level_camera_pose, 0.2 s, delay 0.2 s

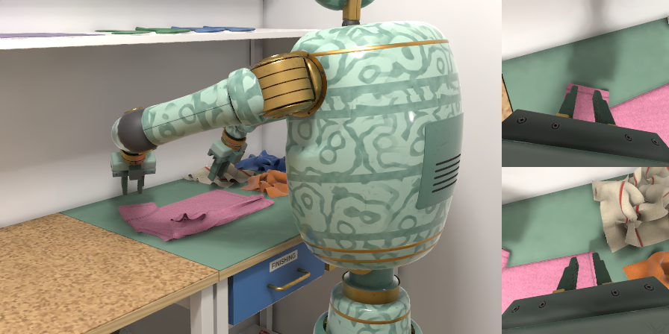R -102 455 1728, -38 87 31, 62 -1 79, 27. L -321 457 1577, -15 87 46, 95 0 32, 29. Base. Camera 1312, 0 24 97, 100 0 0
R475614682462587531562499579027 L420614644485587546595500532029 B500500500

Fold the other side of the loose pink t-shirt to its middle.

R474614682462587533565499576027 L419614645484587548595500532029
